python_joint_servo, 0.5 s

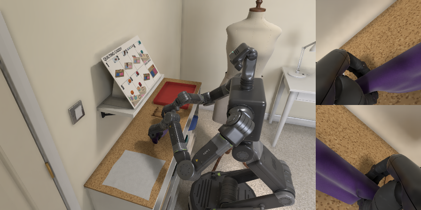R joints 43 24 -49 116 15 -96 53, 480 -88 54, 4 0 -100, 100 0 4, 15, tips 16 27 124, 23 57 125, 7 57 124, -10 43 56, -22 41 51. L joints 43 29 -46 115 19 -93 51, 492 124 54, 4 0 -100, -100 0 -4, 10, tips 15 -30 123, 24 -54 125, 6 -56 124, -10 -43 56, -22 -42 51. Torso joints 251. Base. Camera 124 1058 961, 29 -79 -55, -94 -33 -3
right.servo_j([0.752, 0.421, -0.857, 2.017, 0.264, -1.681, 0.929])
right.gripper.move(0.015)
right.move_thumb(0.016, 0.027, 0.124)
right.move_index(0.023, 0.057, 0.125)
right.move_middle(0.007, 0.057, 0.124)
right.move_ring(-0.010, 0.043, 0.056)
right.move_little(-0.022, 0.041, 0.051)
left.servo_j([0.750, 0.513, -0.810, 2.014, 0.336, -1.616, 0.898])
left.gripper.move(0.010)
left.move_thumb(0.015, -0.030, 0.123)
left.move_index(0.024, -0.054, 0.125)
left.move_middle(0.006, -0.056, 0.124)
left.move_ring(-0.010, -0.043, 0.056)
left.move_little(-0.022, -0.042, 0.051)
torso.move(0.251)
base.move(0.000, 0.000, 0.000)

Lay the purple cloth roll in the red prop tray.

right.servo_j([0.799, 0.424, -0.851, 2.065, 0.282, -1.731, 0.941])
right.gripper.move(0.000)
right.move_thumb(0.016, 0.037, 0.121)
right.move_index(0.023, 0.050, 0.124)
right.move_middle(0.006, 0.052, 0.123)
right.move_ring(-0.011, 0.043, 0.056)
left.servo_j([0.787, 0.512, -0.793, 2.059, 0.345, -1.671, 0.897])
left.gripper.move(0.000)
left.move_thumb(0.015, -0.032, 0.123)
left.move_index(0.023, -0.050, 0.125)
left.move_middle(0.006, -0.054, 0.124)
left.move_ring(-0.010, -0.042, 0.058)
left.move_little(-0.021, -0.041, 0.053)
